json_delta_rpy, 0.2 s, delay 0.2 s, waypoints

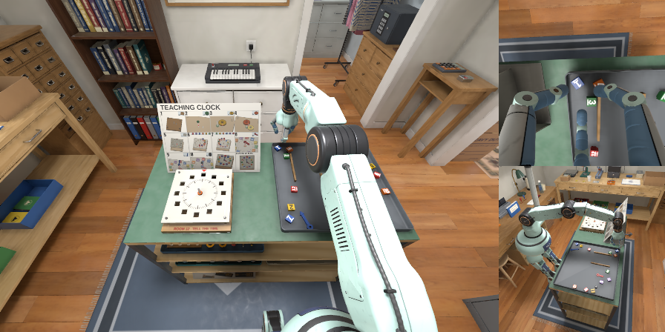R 732 56 113, 16 1 -99, -52 -85 -9, 44, tips 0 -32 146, 25 15 146, -26 15 146. Base. Head 0 50. Camera 48 210 702, 64 0 -77, 0 -100 0

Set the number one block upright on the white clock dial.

{"arm": {"position": {"x": 4.0, "y": 2.0, "z": -56.0}, "rotation": {"roll": 0.1, "pitch": -0.5, "yaw": -0.2}, "grip": 0.33, "thumb": {"thumb_x": 0.0, "thumb_y": -0.2, "thumb_z": 0.3}, "index": {"index_x": 2.0, "index_y": 1.0, "index_z": 0.5}, "middle": {"middle_x": -2.0, "middle_y": 0.9, "middle_z": 0.5}}, "base": {"forward": 0.0, "left": 0.1, "turn_left": 0.0}, "head": {"pan": 0.9, "tilt": 0.2}}
